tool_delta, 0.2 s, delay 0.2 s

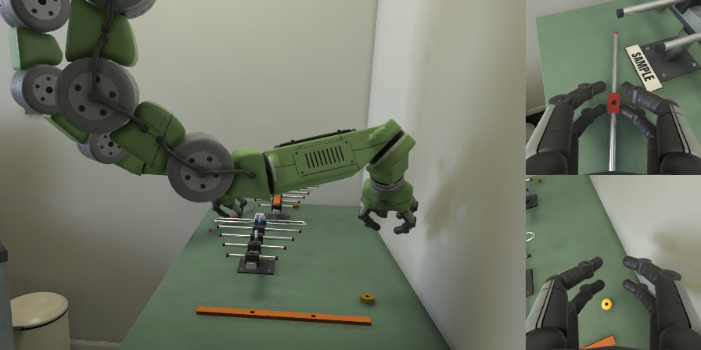R 277 268 863, 28 70 65, 92 0 -39, 26, tips 18 -21 147, 18 21 147, -18 21 146, -18 -21 147. L -81 409 1349, 29 72 63, 91 0 -42, 19, tips 18 17 147, 18 -18 147, -18 -18 147, -18 19 146. Base. Camera 444, 1 20 98, 100 -4 0

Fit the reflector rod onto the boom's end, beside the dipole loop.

R500500500500500500499t500500500i500500500m500499500r500501500 L500501500500500500483t500492500i500510500m500505500r500496500 B500500500
